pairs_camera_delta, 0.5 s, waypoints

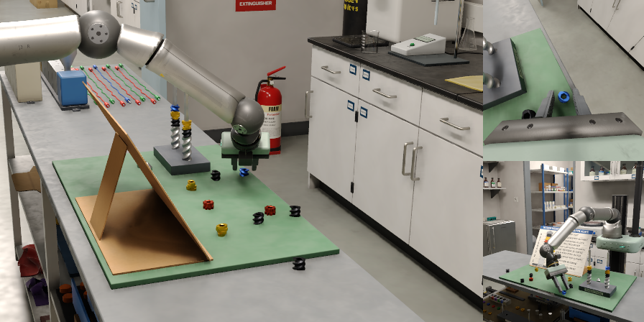R 7 10 1933, -2 48 88, 100 1 2, 35. Base. Camera 661, 1 -95 -32

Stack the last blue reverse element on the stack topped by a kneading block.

position x=+0 y=+9 z=+3 rotation rx=+0.0 ry=+0.0 rz=-0.1 grip=-35 | base forward=+0 left=+0 turn_left=+0.0
